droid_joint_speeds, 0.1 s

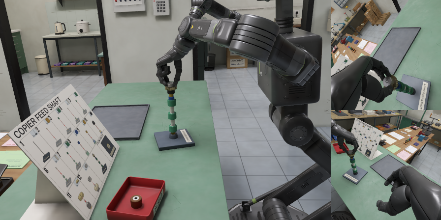R joints 138 71 -100 117 120 -68 35, 376 -194 337, -17 39 -91, 92 40 0, 26, tips 15 18 124, 15 75 125, 6 44 74, -10 40 66, -21 39 59. L joints 131 49 -108 118 91 -60 44, 450 129 242, 0 0 -100, -88 47 0, 19, tips 15 -31 124, 24 -65 125, 5 -64 124, -10 -42 57, -22 -41 52. Torso joints 249. Base. Camera 364 1199 540, 10 -93 -35, -99 -8 -6

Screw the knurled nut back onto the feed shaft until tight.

[0.00, 0.00, 0.00, 0.00, 0.00, 0.00, 0.00, 0.73, 0.000, 0.000, 0.000, 0.000, 0.000, 0.000, 0.000, 0.000, 0.000, 0.000, 0.000, 0.000, 0.000, 0.000, 0.000, -0.07, 0.04, 0.06, -0.06, 0.14, 0.07, -0.38, 0.96, 0.000, 0.000, 0.000, 0.000, 0.000, 0.000, 0.000, 0.000, 0.000, 0.000, 0.000, 0.000, 0.000, 0.000, 0.000, 0.000, 0.000, 0.000, 0.00]
